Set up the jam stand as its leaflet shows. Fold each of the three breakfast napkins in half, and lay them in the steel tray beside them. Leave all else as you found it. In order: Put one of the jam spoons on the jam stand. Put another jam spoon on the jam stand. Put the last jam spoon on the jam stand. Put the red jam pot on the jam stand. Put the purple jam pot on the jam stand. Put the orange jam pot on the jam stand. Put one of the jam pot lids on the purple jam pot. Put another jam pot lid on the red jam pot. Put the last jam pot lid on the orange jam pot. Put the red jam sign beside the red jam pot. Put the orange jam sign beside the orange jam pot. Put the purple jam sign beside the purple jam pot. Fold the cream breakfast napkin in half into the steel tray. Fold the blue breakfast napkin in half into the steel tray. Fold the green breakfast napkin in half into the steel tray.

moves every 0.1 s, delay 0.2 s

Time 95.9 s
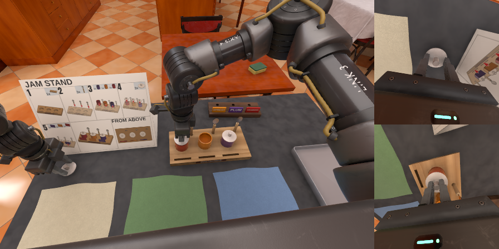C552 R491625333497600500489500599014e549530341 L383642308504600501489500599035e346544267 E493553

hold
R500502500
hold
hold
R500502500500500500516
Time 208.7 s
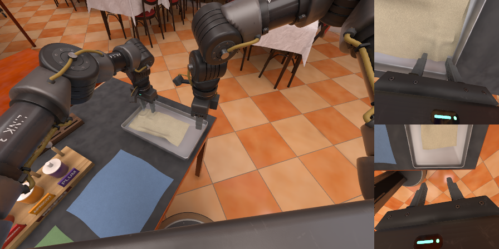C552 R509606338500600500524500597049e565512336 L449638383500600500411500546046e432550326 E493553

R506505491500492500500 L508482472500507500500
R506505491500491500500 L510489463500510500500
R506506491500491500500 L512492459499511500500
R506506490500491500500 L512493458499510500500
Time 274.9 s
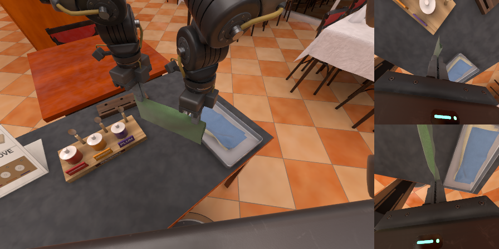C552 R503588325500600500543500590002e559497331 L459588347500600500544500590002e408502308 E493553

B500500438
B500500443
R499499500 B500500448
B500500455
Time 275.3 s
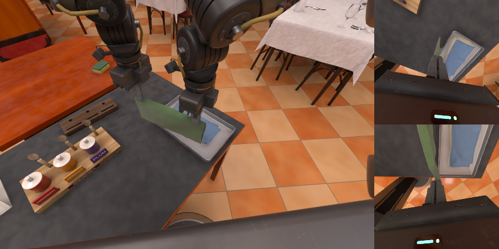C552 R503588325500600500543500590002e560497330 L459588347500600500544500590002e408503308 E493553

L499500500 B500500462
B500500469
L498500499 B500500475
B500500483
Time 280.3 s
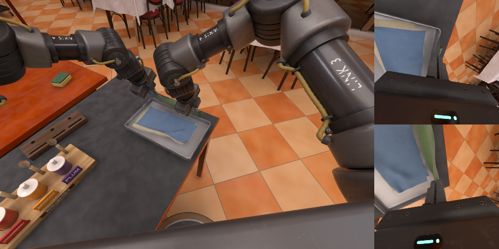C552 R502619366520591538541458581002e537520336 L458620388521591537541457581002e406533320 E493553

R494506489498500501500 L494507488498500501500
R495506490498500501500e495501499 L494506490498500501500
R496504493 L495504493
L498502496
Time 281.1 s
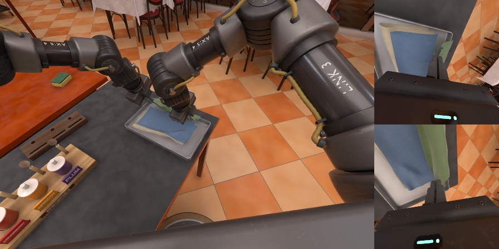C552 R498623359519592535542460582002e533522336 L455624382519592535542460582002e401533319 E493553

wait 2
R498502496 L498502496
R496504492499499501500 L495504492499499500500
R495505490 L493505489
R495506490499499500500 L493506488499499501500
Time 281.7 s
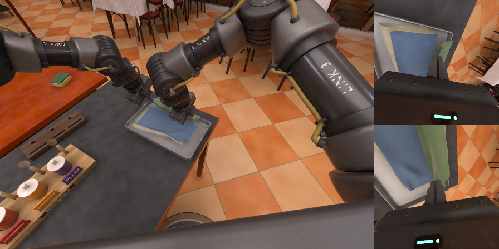C552 R497624358518592535542461582002e532523335 L454624381519592535542461582002e400533319 E493553

R494507490499499500500 L494506489
R494507490 L494506489
R495507490500499500500 L494507489499499500500
R495507490500499500500 L494508489
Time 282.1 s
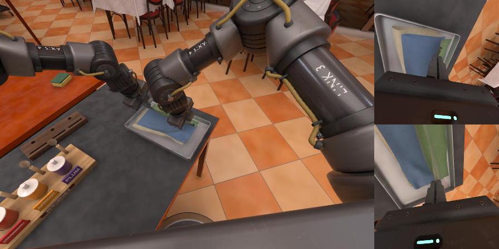C552 R495626354517592534540462583002e530524335 L451626376518592534541462583002e397534317 E493553

R495508491500499500500 L495509489500499500500
R495509491 L495509490
R495509491 L494509490
R495509491500499500500 L494509491
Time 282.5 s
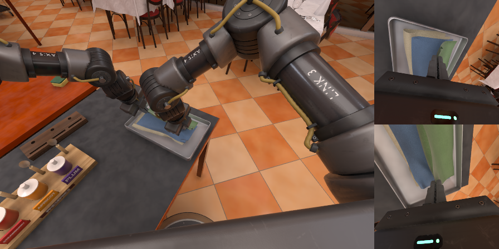C552 R493630350517593534539462584002e526528335 L449630371517593534540462584002e392536316 E493553

R496509492 L495509492
R496510492 L496510492
R496511492 L496510492
R496510493 L496510492
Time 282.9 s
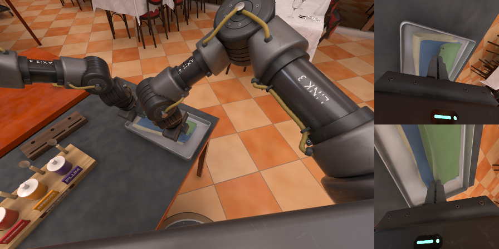C552 R491634346516593534539462584002e524531334 L447634368517593534540462584002e390538315 E493553

R497508494 L496509494
R498507496 L497507496
R499504498
hold
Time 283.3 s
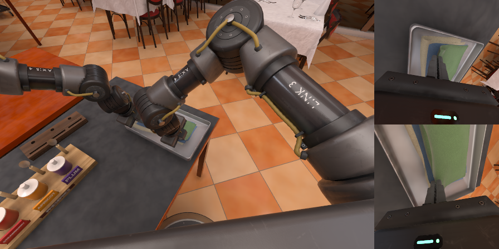C552 R489638343516593534539462584002e521535334 L445639364517593533540462584002e388541314 E493553

hold
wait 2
R500499500500500500510 L500500500500499500510
R500499500500500500508 L500500500500499500508
L501499499500500500500
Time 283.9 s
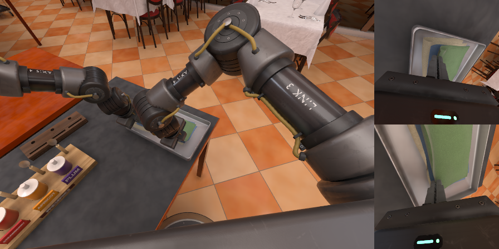C552 R489639342516593534539462584002e521535334 L445639364517593533540462584002e387542314 E493553

hold
R500499500500500500508 L500499500500500500508
L500499500
R500498500500500500508 L500498500500500500512
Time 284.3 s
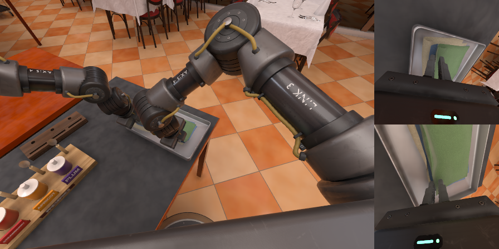C552 R489639342516593534539462584010e521535334 L445639364517593534539462584010e387541314 E493553

L500498500
R500498500
L500499500
hold
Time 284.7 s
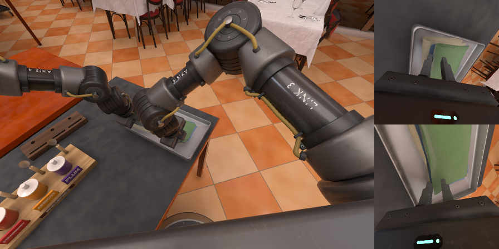C552 R489638342516593534539462584022e521535334 L445638364517593534539462584022e387541314 E493553

R500497499 L499497499
R499493497e497492497 L499493497
R498489496 L499489496
R498487494500500500504 L498486495500500500504
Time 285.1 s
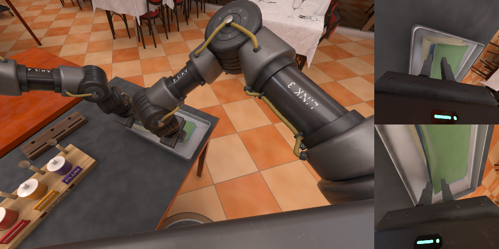C552 R489638342516593534539462584022e521534333 L444638364517593533539463584022e387541313 E493553

R498484494 L497484494
R497483493500500500512 L496483493500500500511
R497482493 L496482494e495484494
R497484494 L497484494
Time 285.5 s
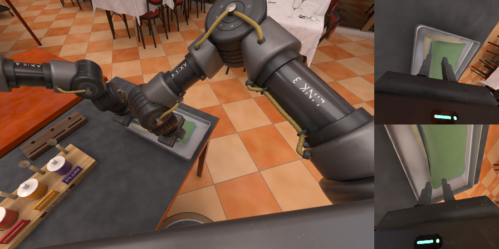C552 R488632340516593534539462584026e520529332 L444632362517593534539462584026e385536312 E493553

R498490497 L499490496
L500496499
R500500500
hold
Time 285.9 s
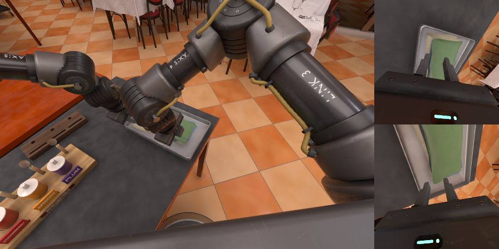C552 R487625338516593534539462584034e520524331 L442625359517593534539462584034e383531310 E493553

R500499500500500500505 L500500499500500500506
R504496499499500501500 L500496496499500501500
R510492499497500501515 L499492492498500501515
R516488499496499502500 L499488488496499502500
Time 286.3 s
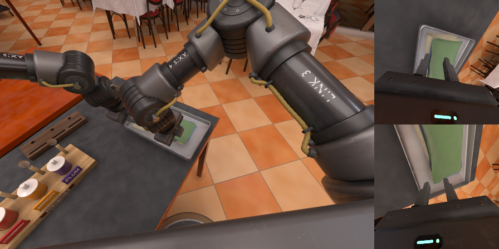C552 R487625338516593534539462584034e520524331 L442625359517593534539462584034e383531309 E493553

R521485498495499503515 L499484484494498503514
R526481497493498503500e540481507 L499480480493498503500
R529477497492498503514 L498477477493499503515
R530475497492498504500 L497475474492499504500
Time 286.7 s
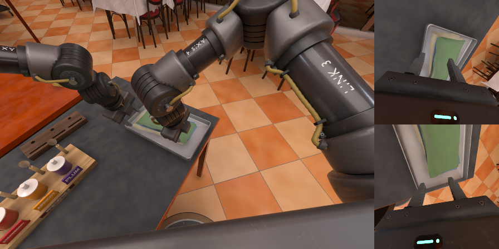C552 R493620337513595529539468587063e530520334 L442620354514595528539468587063e384526309 E493553

R532475497492498504513 L496474473491498505513
R531476497492498504500 L497475474491498504500
R531477498492499503510 L498477476491498504510
R527479498492499503500 L498479478492498504500e507478493
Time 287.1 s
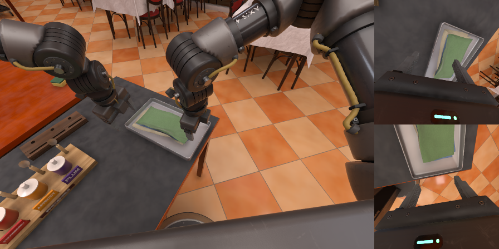C552 R506610336507598518537481591090e553511336 L440610343508598517538481590090e385516306 E493553

R523481498493499502507 L498482481494499503506e506481493
R520483498494499502500 L498485484495499502500
R517486498495499502504 L498487486495499502504
R513490499497499501500 L498489489496499502500
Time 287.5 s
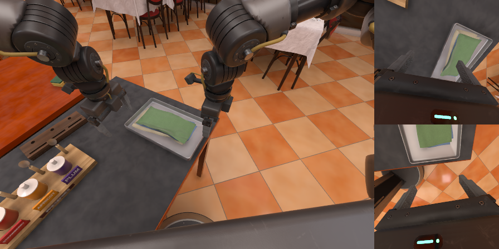C552 R518600336502600507536493593107e573507334 L440600333503600507536493593106e387507302 E493553

R510493499498499501500 L499492492497500501500
R506496499 L500496496498500501500
R502498500499500500500 L500498498
hold
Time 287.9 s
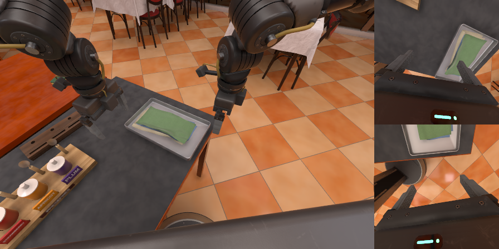C552 R524595335500600501535499594110e583505331 L439596328501600501536499593110e388503300 E493553

hold
hold
hold
hold
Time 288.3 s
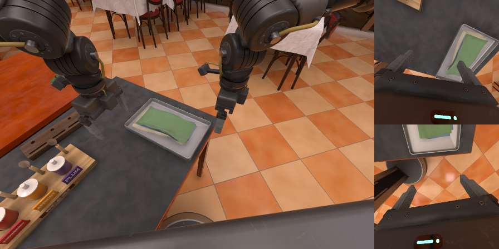C552 R525595335500600500534500594110e584505331 L439595328500600500535500594110e388502300 E493553

hold
hold
hold
L500500500
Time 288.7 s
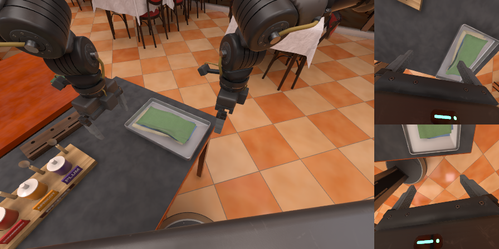C552 R525595335500600500535500594110e583505331 L439595328500600500535500594110e388502300 E493553

hold
hold
hold
hold
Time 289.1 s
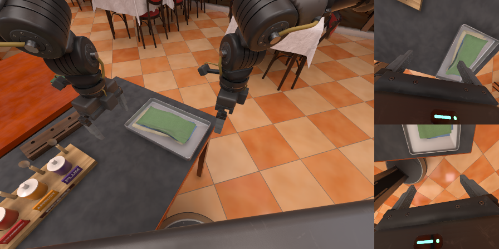C552 R525595335500600500535500594110e583505331 L439595328500600500535500594110e388502300 E493553

done
